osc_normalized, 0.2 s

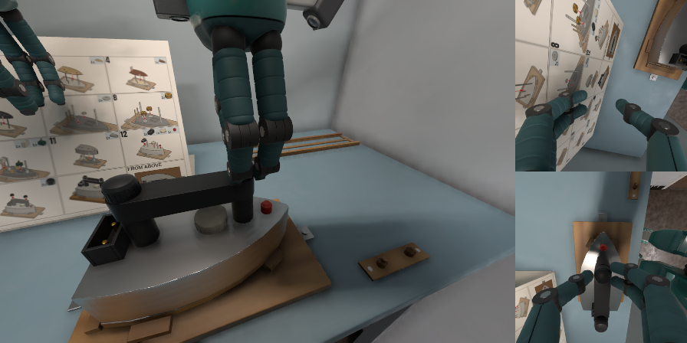R 349 -17 149, -1 0 -100, -97 -24 0, 23, tips 0 -20 145, 12 21 146, -12 21 147. L 476 242 191, 0 0 -100, -93 -36 -1, 40, tips 0 30 146, 12 -27 146, -12 -28 147. Base. Head -8 32. Camera 196 -12 226, 84 -12 -53, -14 -99 0

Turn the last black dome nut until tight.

[-0.004, 0.006, -0.001, 0.014, -0.002, 0.655, 0.63, 0.000, -0.007, 0.001, 0.000, 0.000, 0.000, 0.000, 0.003, -0.006, 0.000, 0.000, 0.000, 0.000, 0.000, 0.000, 0.36, 0.000, 0.000, 0.000, 0.000, 0.000, 0.000, 0.000, 0.000, 0.000, 0.000, 0.000, 0.000, 0.000, 0.000]
